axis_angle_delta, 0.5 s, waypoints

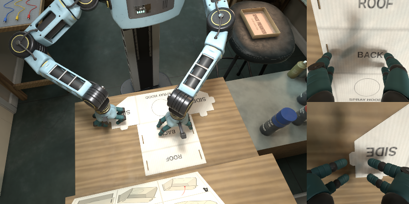R 406 -293 5, 2 6 -100, 14 99 6, 37, tips 19 -27 112, 19 26 112, -19 26 112, -19 -26 112. L 529 -46 29, 0 0 -100, -13 -99 0, 112, tips 19 66 131, 19 -66 131, -19 -66 131, -19 66 131. Base. Camera 785 -223 801, -45 15 -88, 33 94 -1

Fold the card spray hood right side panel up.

right position: 0.0 0.0 -0.1; gripper: 3.9; thumb: 0.0 0.0 0.0; index: 0.0 0.1 0.0; middle: 0.0 0.1 0.0; ring: 0.0 -0.1 0.0
left position: -0.1 0.1 -0.5; rotation: -0.27 -0.96 -0.01 0.4
base: 0.0 0.0 0.0
